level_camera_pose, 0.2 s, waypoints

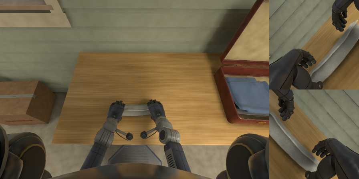R 99 711 262, 0 94 35, -28 -34 90, 54, tips 15 12 124, 21 81 125, 4 82 125, -13 82 122, -28 84 110. L -82 710 255, 0 93 36, -27 34 -90, 54, tips 15 -12 124, 21 -81 125, 4 -82 125, -13 -82 122, -28 -84 109. Base. Head 1 60. Camera 1560, 0 87 50, 100 0 0
R525678315500594535472466590054t500500500i500500500m500500500r500500500l500500500 L479678314500593536473534410054t500500500i500500500m500500500r500500500l500500500 B500500500 E500500

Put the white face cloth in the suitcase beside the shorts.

R525680316500593536472465590055 L479679314500593536473535410055l501500500 E500499
